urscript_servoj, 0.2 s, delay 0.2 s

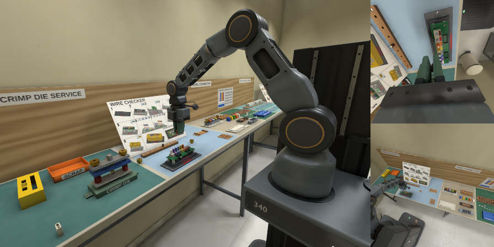R joints 83 28 97 0 55 90, 113 -472 138, -1 0 -100, -11 99 0, 8. Torso joints 467. Base. Camera 572 111 366, -63 -74 -26, -75 65 -3
servoj([1.4557, 0.4887, 1.6971, -0.0076, 0.9522, 1.5754])
rq_move(232)
set_torso([0.467])
set_base([0.000, 0.000, 0.0000])

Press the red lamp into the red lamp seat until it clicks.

servoj([1.5148, 0.5027, 1.7860, -0.0081, 0.8491, 1.5172])
rq_move(255)
set_base([0.000, 0.000, 0.0002])
